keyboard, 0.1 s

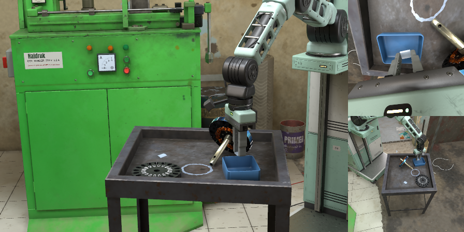R 168 535 1516, 0 100 1, -27 -1 96, 25. Camera 610, -1 27 96, 100 2 0

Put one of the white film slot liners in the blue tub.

> a1 f9 w2 x2
